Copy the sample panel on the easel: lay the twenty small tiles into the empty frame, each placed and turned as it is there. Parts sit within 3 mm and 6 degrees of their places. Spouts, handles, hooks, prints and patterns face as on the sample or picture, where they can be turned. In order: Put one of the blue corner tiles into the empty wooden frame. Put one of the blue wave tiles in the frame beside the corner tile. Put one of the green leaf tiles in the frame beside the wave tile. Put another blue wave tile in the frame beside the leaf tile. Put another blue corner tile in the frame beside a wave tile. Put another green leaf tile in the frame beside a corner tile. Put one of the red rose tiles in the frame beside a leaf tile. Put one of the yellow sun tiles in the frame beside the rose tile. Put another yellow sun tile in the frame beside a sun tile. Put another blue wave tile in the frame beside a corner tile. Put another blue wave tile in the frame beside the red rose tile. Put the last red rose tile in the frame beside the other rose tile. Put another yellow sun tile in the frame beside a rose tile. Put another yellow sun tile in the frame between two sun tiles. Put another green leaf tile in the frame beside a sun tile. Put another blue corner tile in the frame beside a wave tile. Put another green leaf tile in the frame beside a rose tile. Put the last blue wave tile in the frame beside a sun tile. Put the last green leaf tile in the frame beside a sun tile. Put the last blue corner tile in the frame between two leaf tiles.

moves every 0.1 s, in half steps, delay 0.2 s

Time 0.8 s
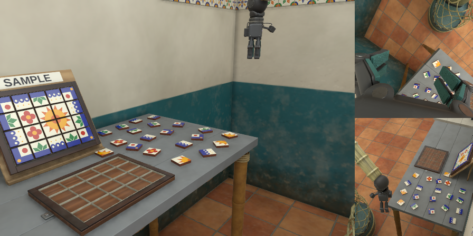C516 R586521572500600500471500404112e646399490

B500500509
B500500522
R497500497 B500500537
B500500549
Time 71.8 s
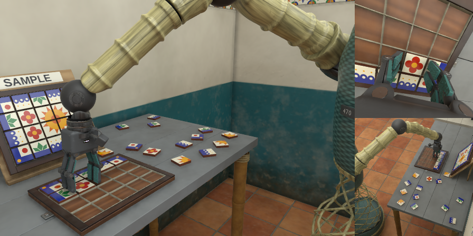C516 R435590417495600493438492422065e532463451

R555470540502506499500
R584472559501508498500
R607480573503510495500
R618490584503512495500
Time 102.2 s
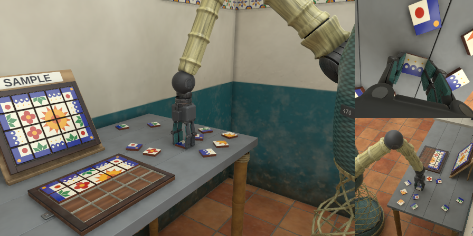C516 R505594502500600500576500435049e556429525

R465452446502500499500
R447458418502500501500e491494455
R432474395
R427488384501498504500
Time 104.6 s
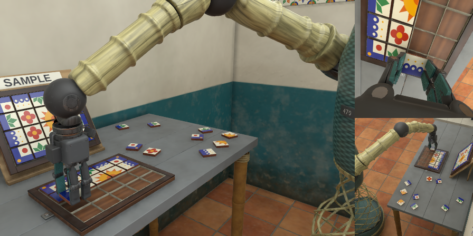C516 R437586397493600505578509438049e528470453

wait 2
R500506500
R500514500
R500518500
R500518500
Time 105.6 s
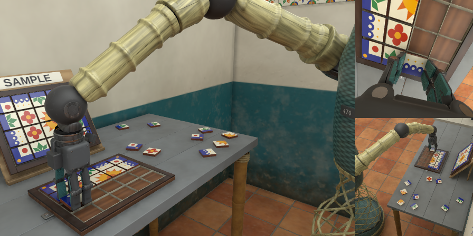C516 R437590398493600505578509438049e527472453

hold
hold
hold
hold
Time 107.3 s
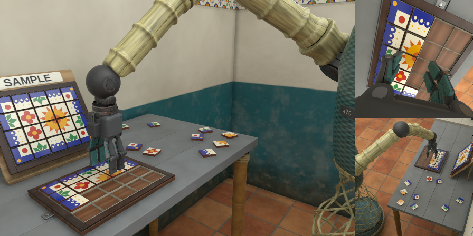C516 R453582434495600503585506447065e535447486

R559502633498488494500e530472616
R559506631499488496500e532478611
R554516620499488496500
R547524603499490496500
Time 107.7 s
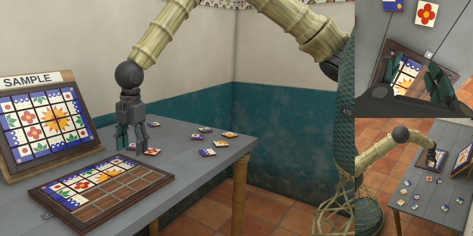C516 R466582463498600501590502456065e542440510

R531528572501494496500
R518526541501496498500
R507518517
R503510503
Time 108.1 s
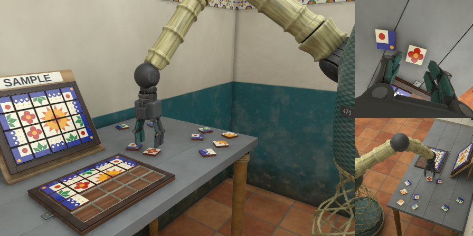C516 R475587482500600500592500461065e545441523

hold
R500500500
hold
hold
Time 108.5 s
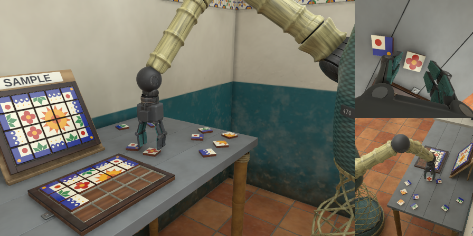C516 R475589484500600500592500462065e544441523

hold
R500508500
R500516500
R500520500500498500500
R500520500
R500516500
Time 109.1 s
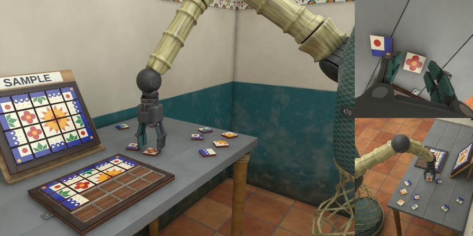C516 R475592484500600500592500462065e543443522

R499510498
R501506498
R502502499
hold
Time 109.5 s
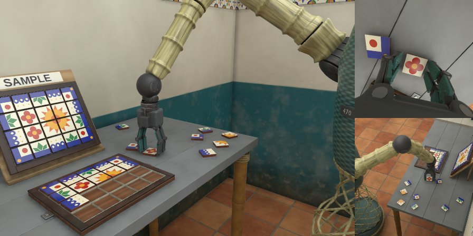C516 R475595484500600500593500463065e541444522

R500500500500500500478
hold
hold
hold
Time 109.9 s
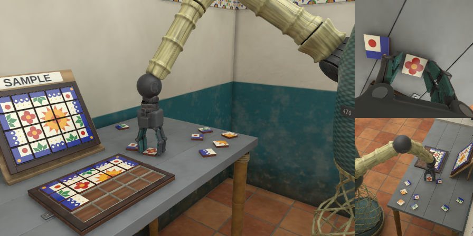C516 R475595484500600500593500463057e541444522

hold
R500498500500500500492
hold
hold
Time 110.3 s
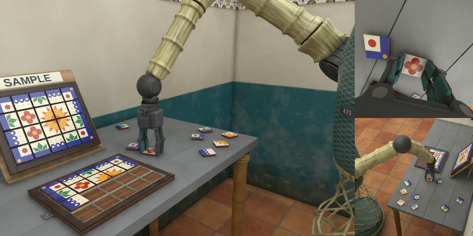C516 R475595484500600500593500463049e541444522

hold
R501490498
R501478496
R496464485500502500500
R487456468500504500500
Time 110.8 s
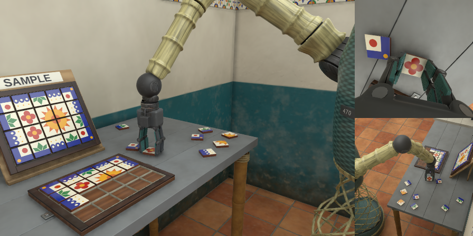C516 R475593483500600500593500463049e542443522

R475454436502506501500
R464460404503510503500
R455474380503514503500e476504405
R448488365503514503500e470518396
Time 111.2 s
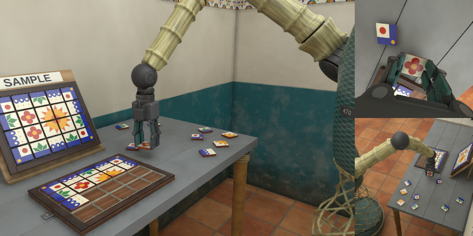C516 R470584471499600501591501458049e543439512

R445498362501514504500
R445500362502514506500
R445500362502516506500
R447502361502516506500
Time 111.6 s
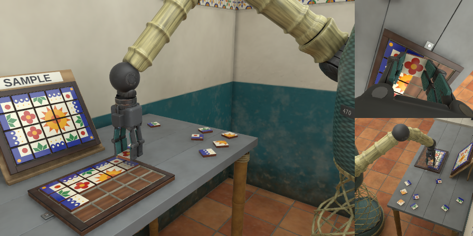C516 R458582441497600503585504448049e536445488

R451508375502514506500
R457512394500510506500
R470512425499508504500
R481510458
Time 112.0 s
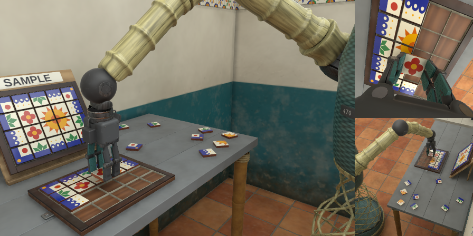C516 R448584414495600505580507440049e532455465

R491506484499502502500
R499502496
R501500502
hold
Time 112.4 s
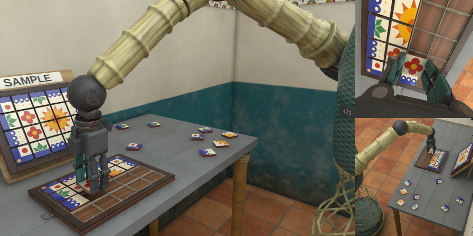C516 R445586408493600505578508438049e531459460

hold
hold
hold
R502506499
R502514499e494510502
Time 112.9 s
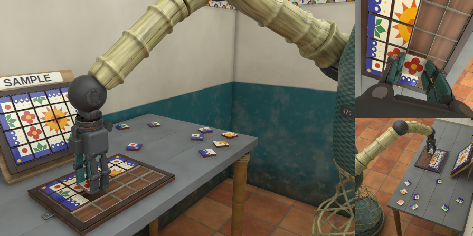C516 R445586408493600505578508438049e531459460

R500520500e492514502
R500520500e493512498
R500514500e497508497
R500508500e498506499
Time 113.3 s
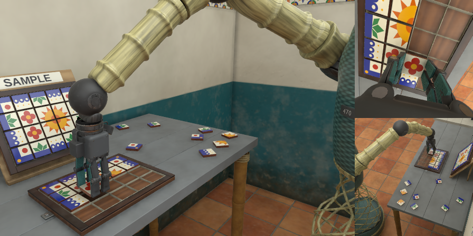C516 R445589408493600505578508438049e530461461

Re499502498
R500502500500500500515
R502500499
hold
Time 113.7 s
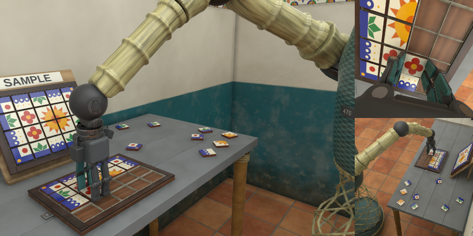C516 R445591408493600505578508438050e529462460

hold
hold
hold
R500492500
R502484501
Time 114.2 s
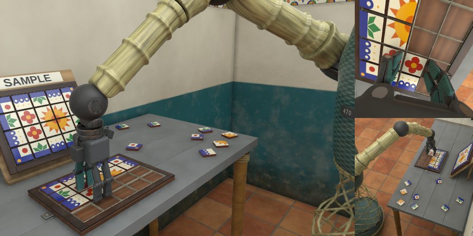C516 R446591408493600505578508438065e529462460

R511474509500502500500
R523470520500506500500
R544468543500510500500
R567470566498514499500e534428546
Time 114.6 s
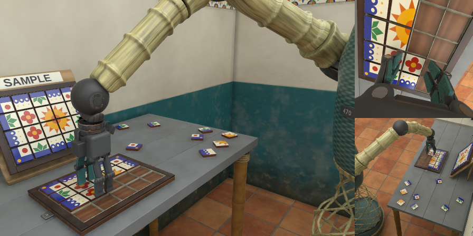C516 R448586410493600505577508436065e532457462

R583480584498518499500e539422555
R594490593498520499500e543426554
R596496595497522497500
R599498596497522497500
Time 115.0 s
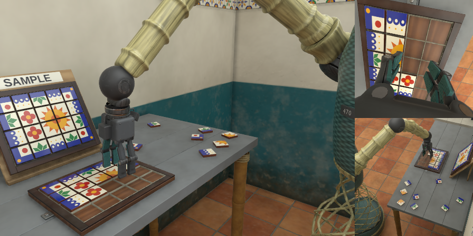C516 R465582427494600504568507427065e541440472

R599498596499522496500
R599500596499520496500
R597500597499520496500
R597500597499522496500
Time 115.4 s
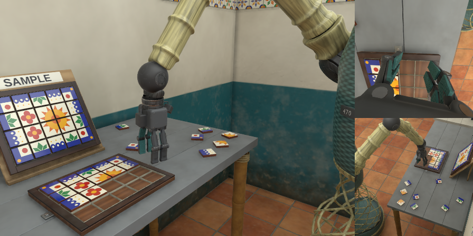C516 R486582448496600503556505417065e551427482

R597500597499522498500
R598500594499522498500
R599500596499522496500
R597500597499522496500
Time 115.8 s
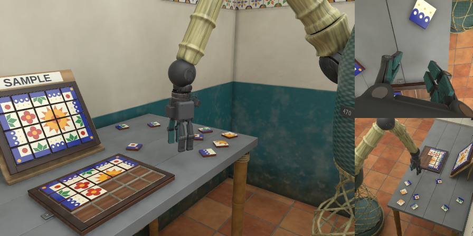C516 R507582469497600502541503409065e561418490

R597502597499522496500
R596506595499520496500
R587514585499518498500
R574524574501516498500
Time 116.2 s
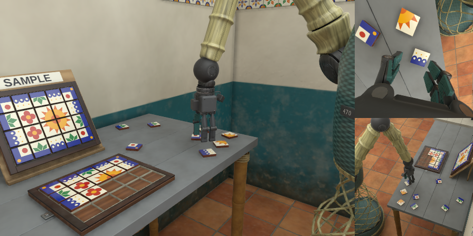C516 R528582490499600500526500404065e570412502

R551528554501512498500
R530528531501508498500
R514520513
R503510503
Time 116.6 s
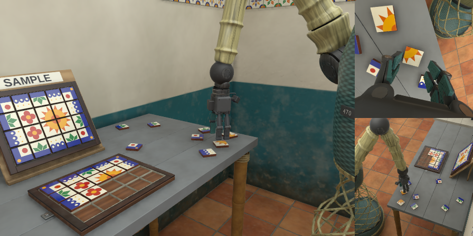C516 R541588502500600499517500401065e569413507

R500504500
hold
hold
hold
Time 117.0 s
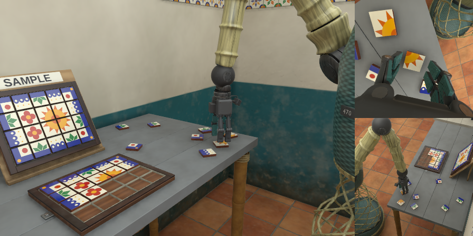C516 R541589502500600500517500401065e567414506

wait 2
R500508500
R500516500500498500500
R500520500
R500520500
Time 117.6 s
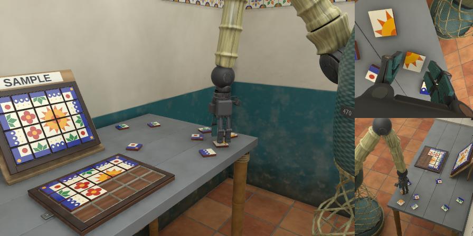C516 R541591502500600500517500402065e565416505

R500516500
R500510500
R502506499
hold
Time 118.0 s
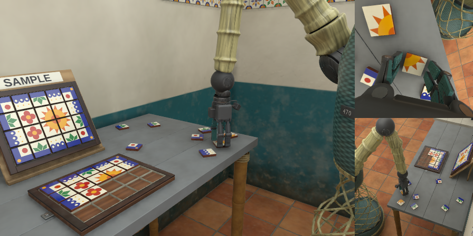C516 R541595502500600500518500402065e562419504

hold
R499500498500500500478
hold
hold
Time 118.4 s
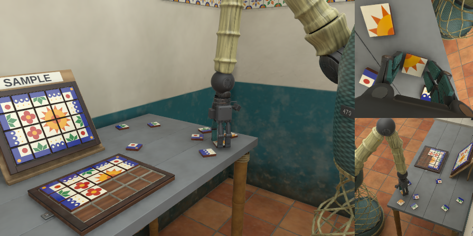C516 R541595502500600500518500402063e561419504

hold
hold
R500498500500500500492
hold
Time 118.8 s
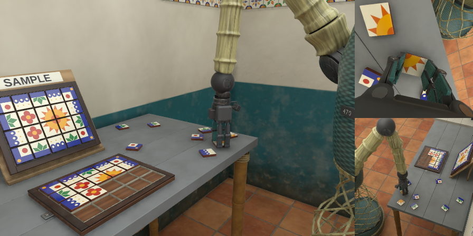C516 R541595502500600500518500402049e561419504

hold
hold
R500490500
R499478498
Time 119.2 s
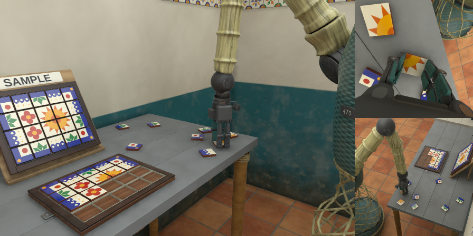C516 R541595502500600500518500402049e561419504

R491464490500498500500
R479454477500494500500
R454452455501488502500
R433458434501484502500e514486483
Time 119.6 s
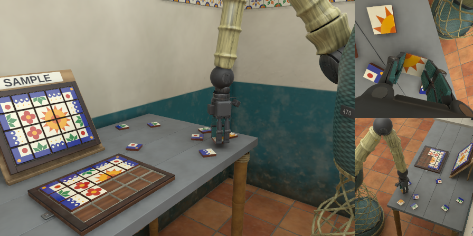C516 R539588500500600500520500402049e568414505

R416474418502480501500e488504472
R405488409502478501500e470518463
R399498404501476502500
R399500402501476504500
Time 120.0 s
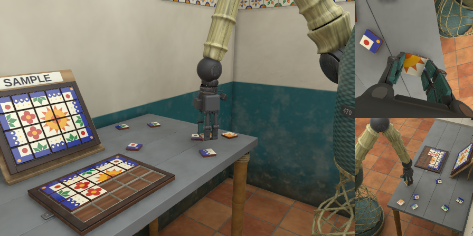C516 R521582483499600502533502406049e567414498

R401500404501476504500
R401500404501476504500
R399500404501476502500
R399502404501476502500
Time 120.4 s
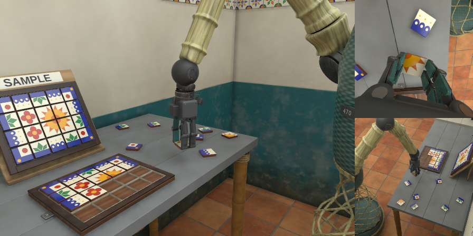C516 R500581462497600503550504413049e557421488

R399502404501476504500
R401502404501476504500
R401502404503476503500
R402504406503476503500
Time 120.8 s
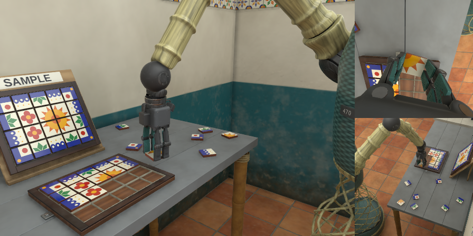C516 R478582441496600504564506424049e546432480

R410510414501478504500e454566463
R422514427501482504500
R444516450501486502500
R468514470501492502500
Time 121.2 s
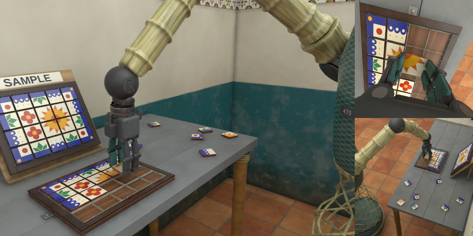C516 R458583423494600506576508435049e537446471

R486510487
hold
R501502502
hold
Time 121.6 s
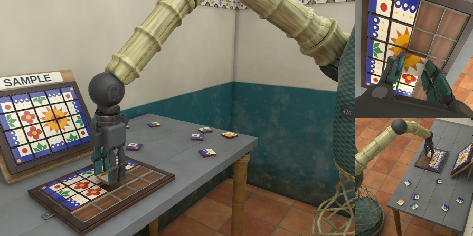C516 R454585419493600506578509438049e534451468

hold
hold
hold
R500506500
R500514500
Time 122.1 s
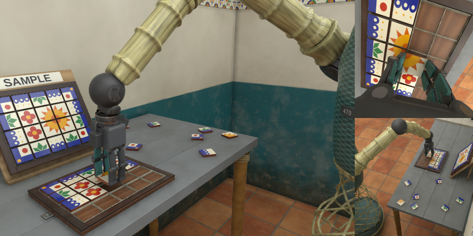C516 R454586419493600506578509438049e534451468

R500518500
R502518499
R502514499
R502510499
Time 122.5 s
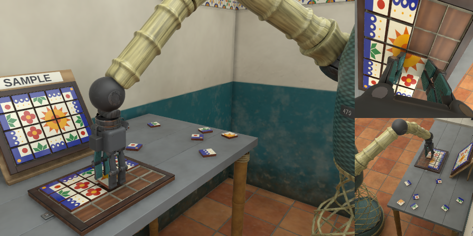C516 R454589419493600506578509438049e533453467

R499506498
R499502498500500500515
hold
hold
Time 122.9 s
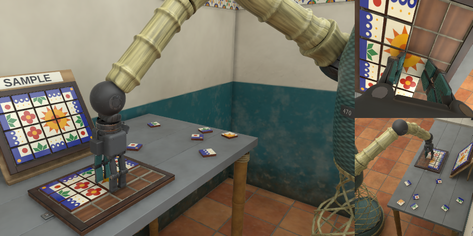C516 R454591419493600506578509438054e532454467

hold
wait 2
R500494500
R502484501
R511474509
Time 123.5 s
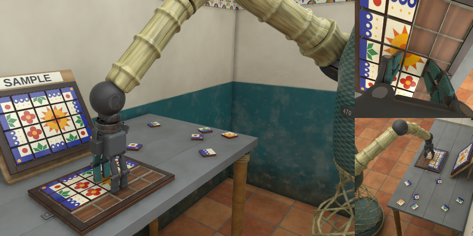C516 R454590419493600506578509438065e533454467

R521470523500502500500
R541468546498504499500
R562470569498506499500
R580480587498508499500
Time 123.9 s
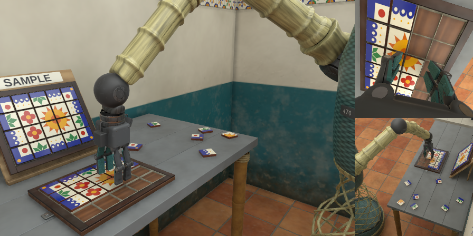C516 R459585424493600505577508437065e537446471

R588490595499508498500
R591496598499508496500e541446563
R592498600499510496500e540450565
R592500602499510496500
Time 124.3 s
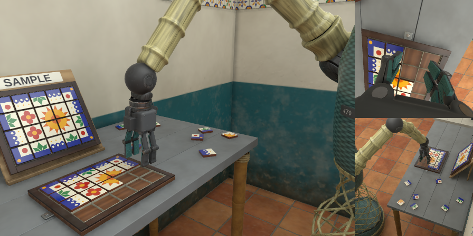C516 R477582444494600504573507432065e546432483

R594500600499510496500
R594500600499508498500
R592498600499508498500
R592498600499510496500
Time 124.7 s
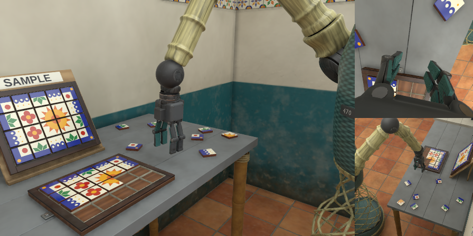C516 R497582466495600503568505427065e556422496

R592500600499510496500
R590500601499508496500
R592500600501508496500
R592500600501510498500
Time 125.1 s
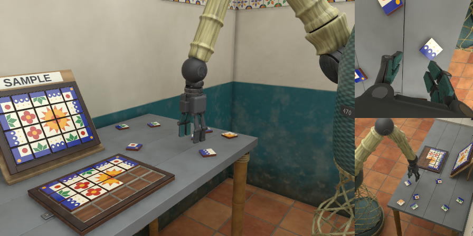C516 R517582487497600501563503423065e566416508

R592500600501510498500
R590502601499508498500
R589506599499508496500e546492564
R583516591501508496500e530500552
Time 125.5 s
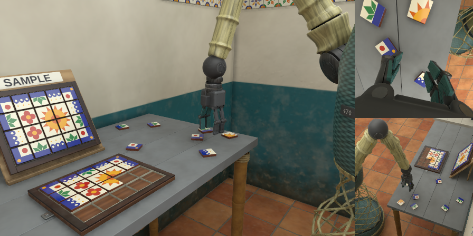C516 R537582509498600500558501418065e577411521

R570524577501508498500
R547528555
R527526534
R513518515503502497500
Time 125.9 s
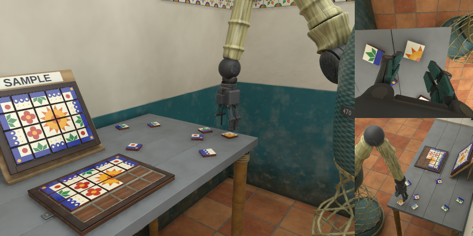C516 R552587525499600499554500416065e581412531

R504510505
hold
hold
hold
